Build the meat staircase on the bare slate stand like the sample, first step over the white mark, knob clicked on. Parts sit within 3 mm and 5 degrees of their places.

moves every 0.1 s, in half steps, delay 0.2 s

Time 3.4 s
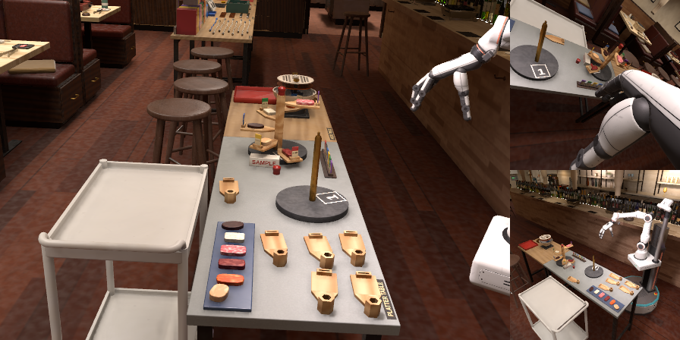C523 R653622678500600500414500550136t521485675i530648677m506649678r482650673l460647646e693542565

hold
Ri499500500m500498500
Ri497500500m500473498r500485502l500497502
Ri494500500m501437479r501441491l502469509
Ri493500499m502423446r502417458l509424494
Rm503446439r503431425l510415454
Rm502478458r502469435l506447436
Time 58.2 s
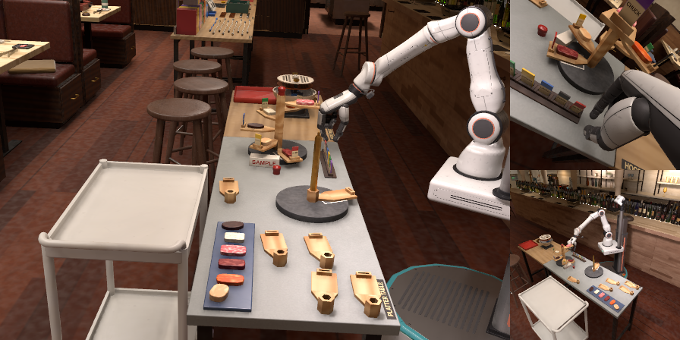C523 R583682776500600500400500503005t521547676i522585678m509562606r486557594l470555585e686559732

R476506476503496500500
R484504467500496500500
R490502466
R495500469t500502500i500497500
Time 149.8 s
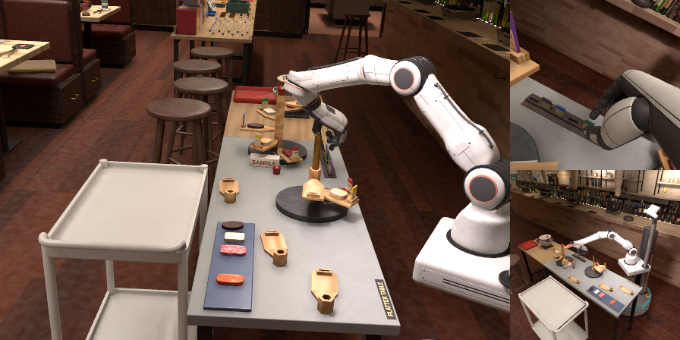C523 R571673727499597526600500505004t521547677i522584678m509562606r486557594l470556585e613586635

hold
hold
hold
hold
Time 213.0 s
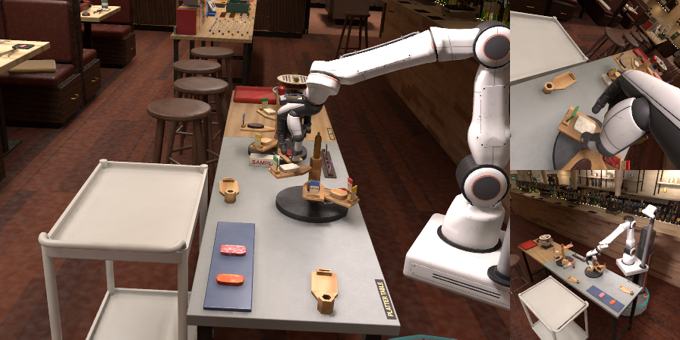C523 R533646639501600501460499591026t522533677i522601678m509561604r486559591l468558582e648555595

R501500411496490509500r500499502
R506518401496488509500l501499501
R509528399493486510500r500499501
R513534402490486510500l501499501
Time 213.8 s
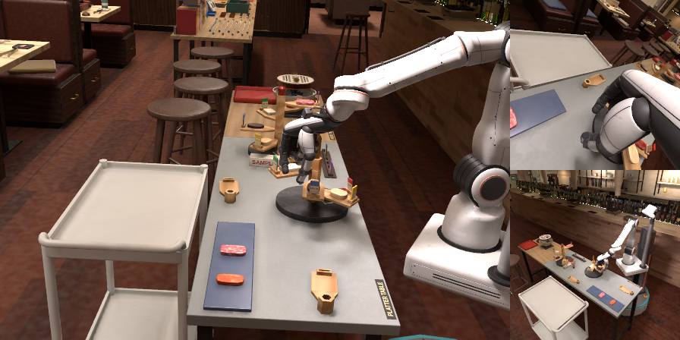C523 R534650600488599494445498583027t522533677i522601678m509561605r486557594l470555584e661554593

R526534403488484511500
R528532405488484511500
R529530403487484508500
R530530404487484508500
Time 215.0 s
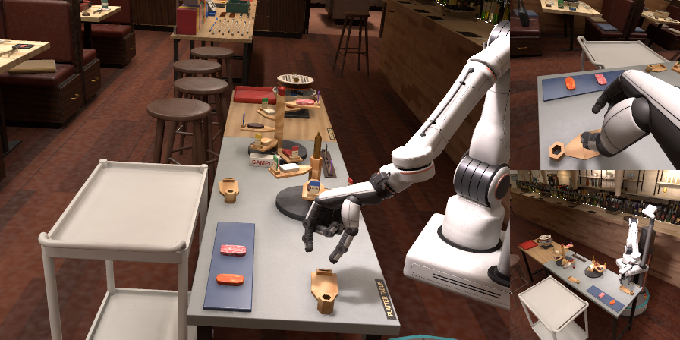C523 R549671535473591467421499562027t522533677i522601678m509561605r486557594l469555584e660554594

R508534440
R505526462496496499500
R501512484
R501502498497498500500
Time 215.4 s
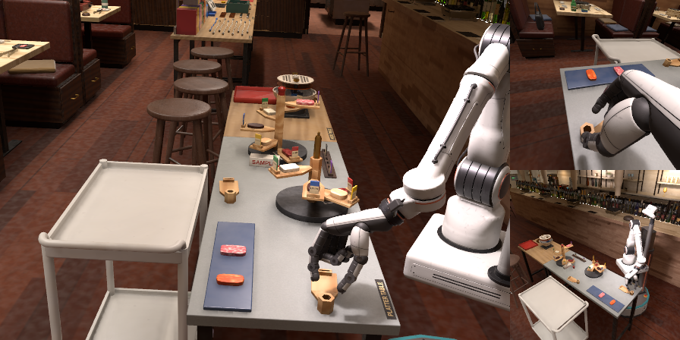C523 R552678518473589463418499558027t522533677i522601678m509561605r486557594l469555584e651555585

hold
hold
hold
hold
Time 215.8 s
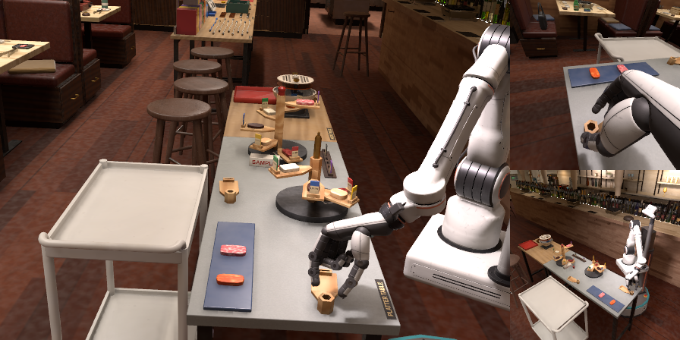C523 R552679517473588461417500556027t522533677i522601678m509561605r486557594l469555584e650555583

R499498502
R498500503
hold
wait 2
R497518500
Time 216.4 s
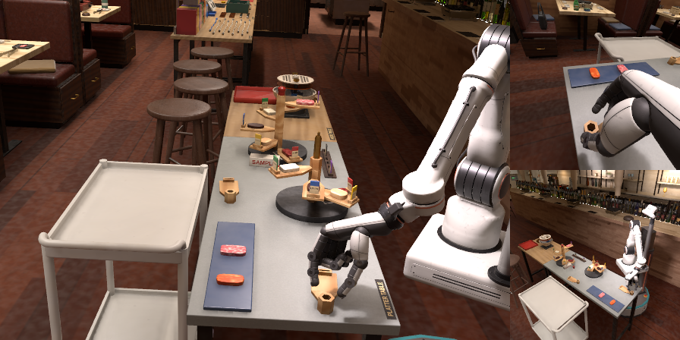C523 R552679517473588461417500557027t522533677i522601678m509561605r486557594l469555584e650555583

R496536499
R496540499
R500530500t500503500i500498500
R502522501t500506500i500496500
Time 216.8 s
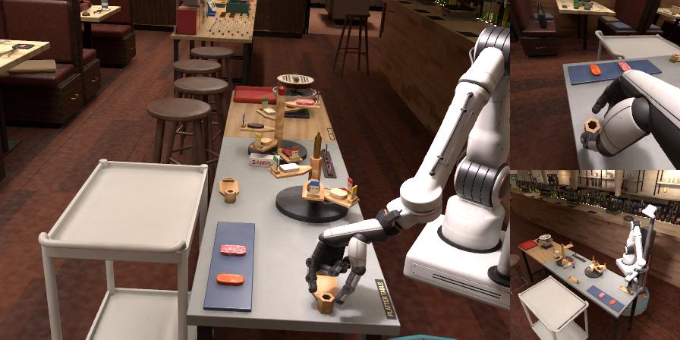C523 R551686517474588461417500556027t522533677i522601678m509561605r486557594l469555584e646556579

R502514501
R500506503t500505500i500496500
Rt499504500i499496500
Rt499504500i499496500
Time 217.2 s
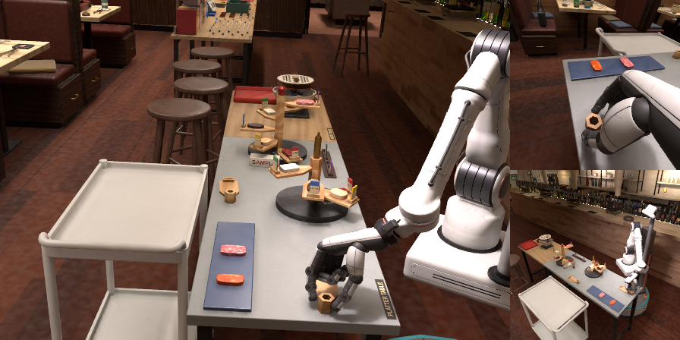C523 R551689517473588461417500556019t522538677i522598678m509561605r486557594l469555584e644557577

Rt500504500i500496500
Rt500505500i500495500
Rt500501500i500499500
Rt501509497i501490497m500500499r500500498l501501499
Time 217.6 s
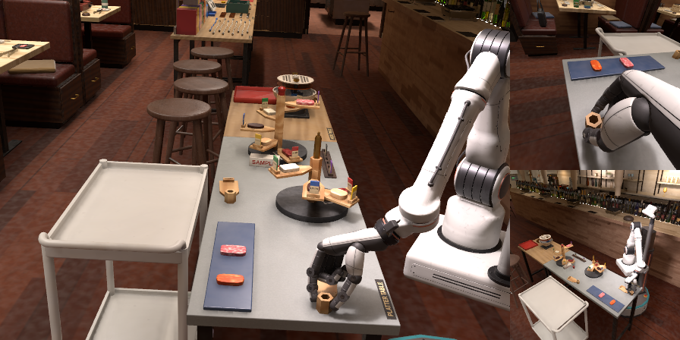C523 R551689517473588461417500556013t521543677i522594678m509561605r486557594l469555584e644557576

Rt502519494i503481494m500500496r500500496l501501496
Rt503527490i504474491m500500495r500500496
Rm500500495r500500496l501501496
R502496501m500500495r500500496l501501497
R500476503t502525492m500500496r500500496l501501497
R498452510m500500496r500501496l500501497
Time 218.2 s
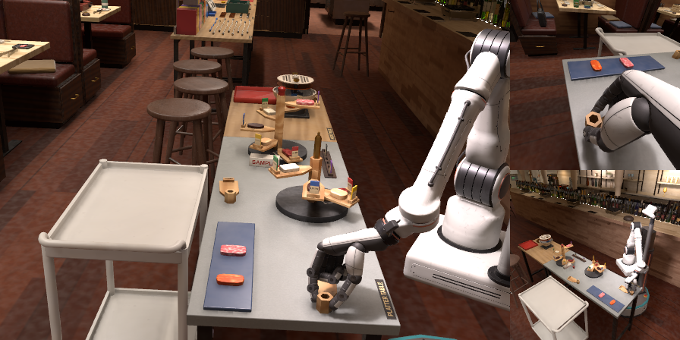C523 R551689517473588461417500556010t522545676i522592678m509562599r486557589l470557580e644557577

R493432531500498500500m500500496r500501496l500501497
R489420554
R485422570500496500500m500500496r499501496l500501497
R483430576500496500500
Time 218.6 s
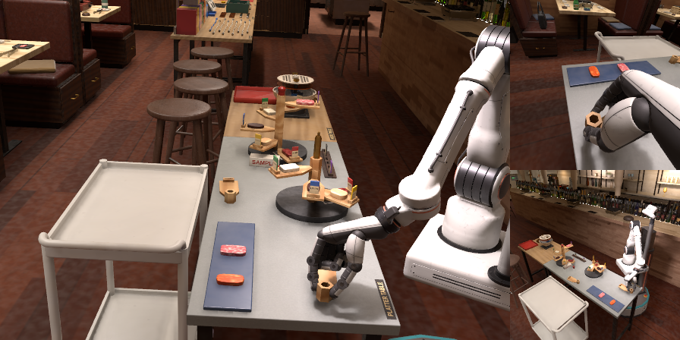C523 R550680520473588461417500556010t521545676i522592678m509562595r486558584l470558576e650555583

R482436582500496500500m500501497r499502498l500501498
R482440585500494500500
R484446582502494501500m500502498r500502499
R485448577502496501500
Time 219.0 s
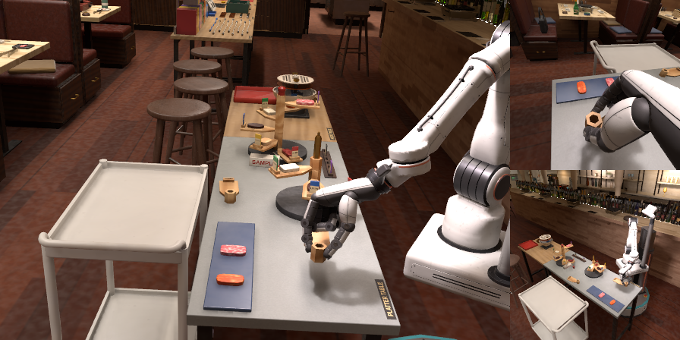C523 R546665536475588460416500554010t521545676i522592678m509562590r486559581l469559573e665555597

R488456570502496501500
R490462564502494501500
R490466559502494501500
R492470553502496501500
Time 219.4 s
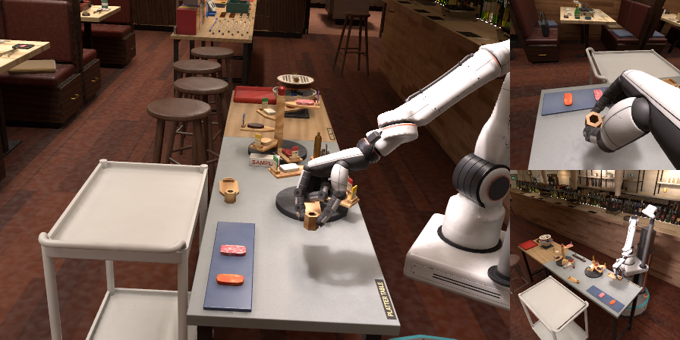C523 R543654553477588459413500550011t521545676i522592678m509564589r486560580l469559573e677556600

R494472554503496500500
R494472554501494498500
R492470553500492500500
R494472554502492501500
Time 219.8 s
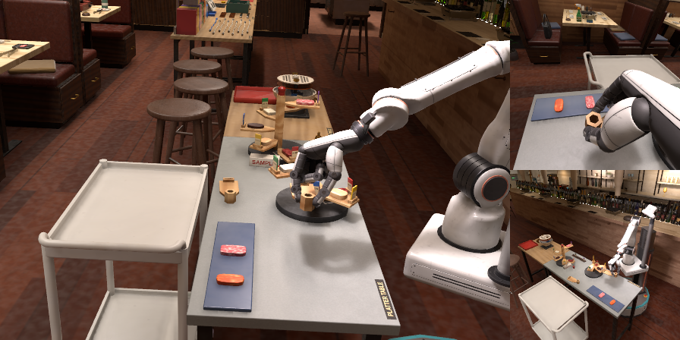C523 R541647566479588458411500546011t521545676i522592678m509564588r486560580l469559573e683558596

R495470560502492501500
R494470564502492501500
R494466571502488501500
R495464577503486500500
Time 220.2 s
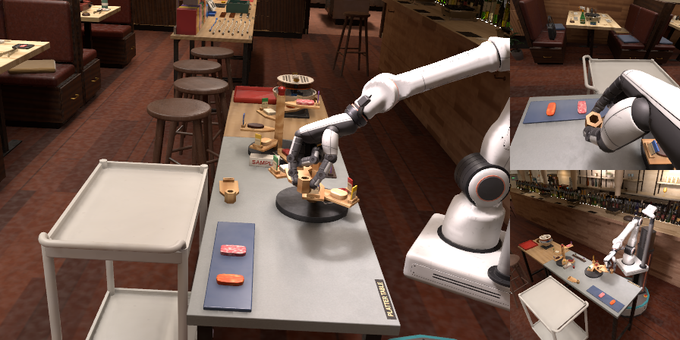C523 R540641576481588457409500541011t521545676i522592678m509564588r486560580l469559573e683558592

R497460588503482500500
R500460595500478500500
R500462598500476500500
R502464602500474500500
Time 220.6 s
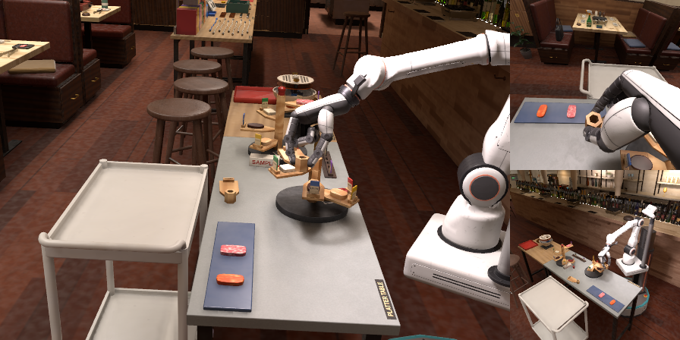C523 R539633593485588456405500531011t521545676i522592678m509564588r486560580l469559573e678557587

R507468602501470498500
R510474605501466498500
R512480601501466498500
R515486601501464498500
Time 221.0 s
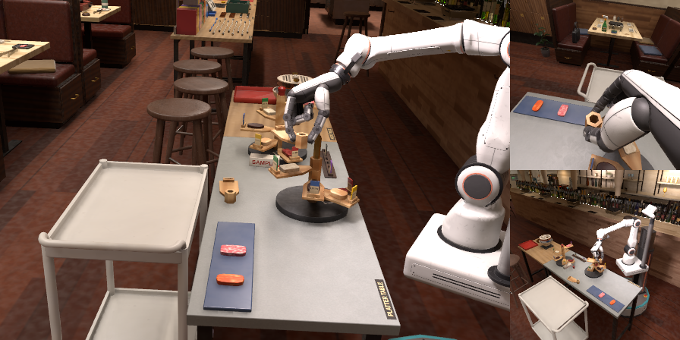C523 R540625615494588453401499511011t521545676i522592678m509564588r486560580l469559573e662554590

R517492597501462498500
R517498597501462498500
R519504589500466497500
R518510579500468497500
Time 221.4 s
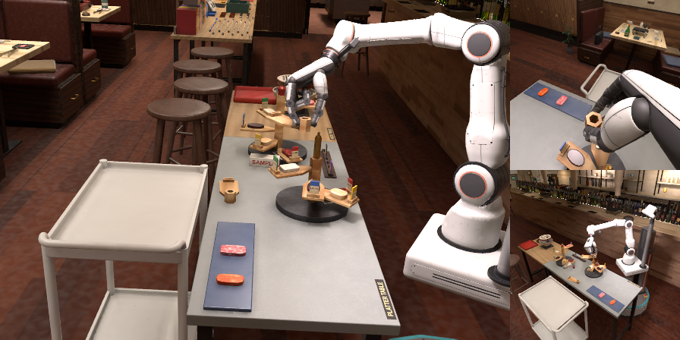C523 R543621637506589454401499485011t521545676i522592678m509564588r486560580l469559573e646556605

R513514558500476497500
R509514533500484497500
R505508513
hold
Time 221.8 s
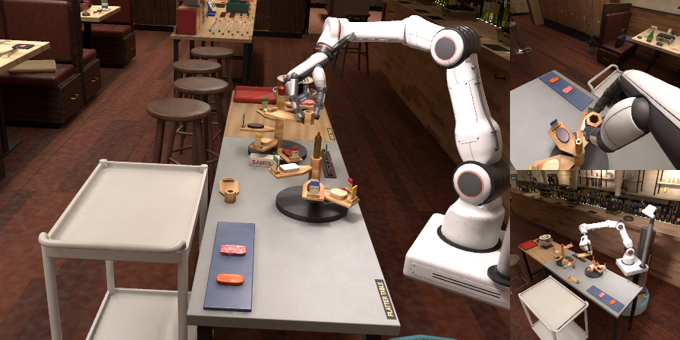C523 R547622654516588456407499464011t521545676i522592678m509564588r486560580l469559573e634563621

hold
hold
hold
R502500497
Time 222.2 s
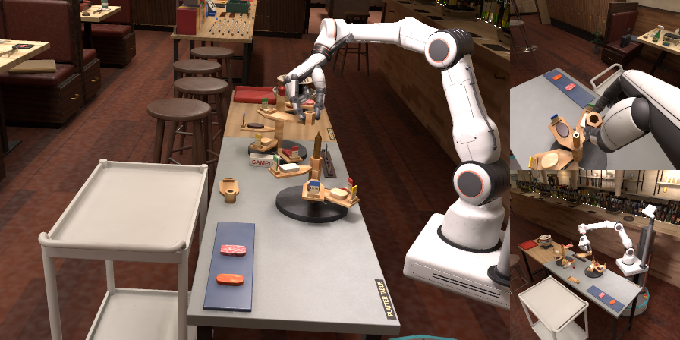C523 R547623656518588457408500460011t521545676i522592678m509564588r486560580l469559573e632564624

R503500495
hold
hold
hold
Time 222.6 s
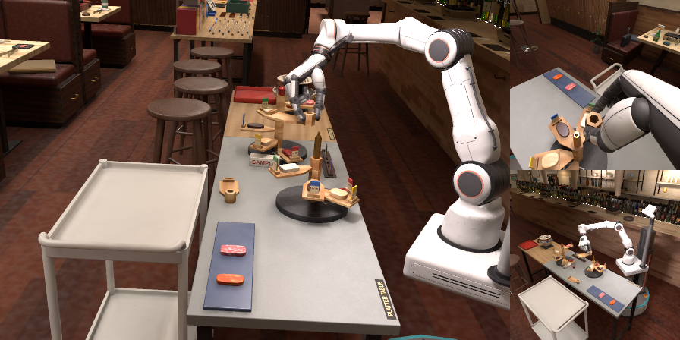C523 R547624656519588457408500460011t521545676i522592678m509564588r486560580l469559573e632564623

R514498490502498501500
R527500482
R532500479
R531504480502500501500
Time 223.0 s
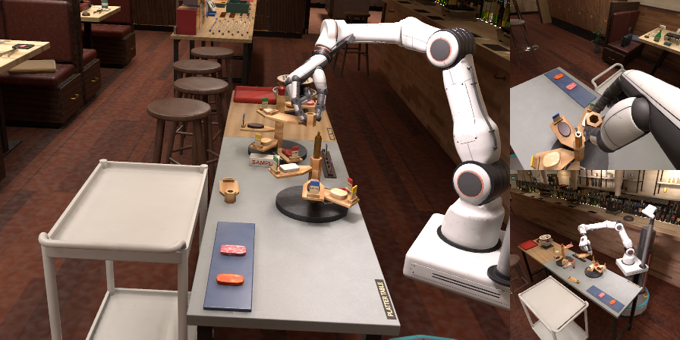C523 R549624654519588457409500460011t521545676i522592678m509564588r486560580l469559573e633564623

R523512484
R517520490
R509526494
R504526498
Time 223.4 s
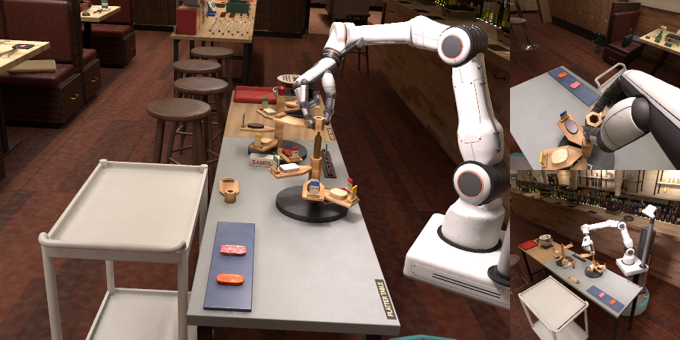C523 R555626651518589458408499460011t521545676i522592678m509564588r486560580l469559573e638560617

R501532498
R501540498
R501554498
R503564500
